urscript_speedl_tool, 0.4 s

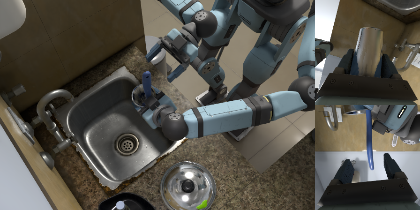R -31 786 568, -72 25 -65, 69 20 -69, 75. L -83 932 552, -52 40 76, -76 21 -62, 64. Camera 2151, -4 87 49, 100 5 0

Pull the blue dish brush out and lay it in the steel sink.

speedl(in_tool([0.105, 0.022, 0.028, 0.00, 0.00, 0.00]), a=5) # right
rq_move(52) # right
speedl(in_tool([0.098, 0.023, 0.043, 0.00, 0.00, 0.00]), a=5) # left
rq_move(108) # left
